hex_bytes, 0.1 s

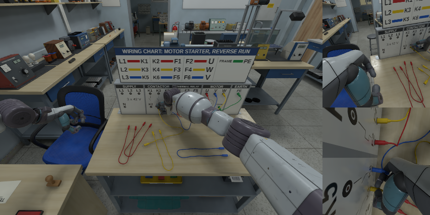R -21 644 808, -71 48 52, 52 85 -7, 0, tips 20 45 134, 27 69 138, 9 56 79. L -398 495 485, 42 91 4, 8 1 -100, 12, tips 24 -35 133, 26 -81 135, 9 -54 93. Base. Head 0 38. Camera 1521, 0 61 79, 100 0 0

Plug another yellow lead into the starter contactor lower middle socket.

8137FD80C800800800FF5800800800800800800800800800800800800800800800E4A800800800800800800800800800800800800800800
